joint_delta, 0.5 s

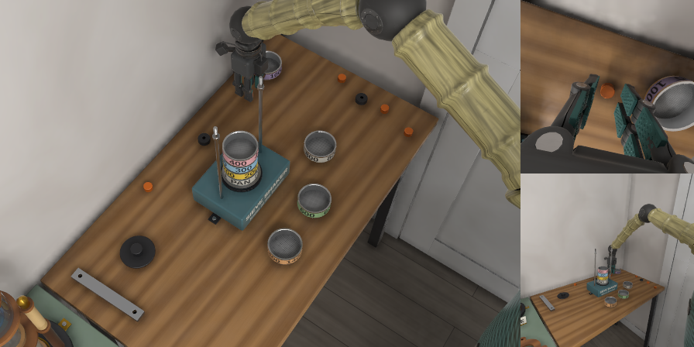R joints 117 27 -10 69 -4 -44 -9, 821 -628 42, 0 0 -100, -29 -96 0, 35. Torso joints 608. Camera 444 425 1458, 16 -49 -86, -95 -32 0

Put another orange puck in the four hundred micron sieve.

R481504507491502508498499
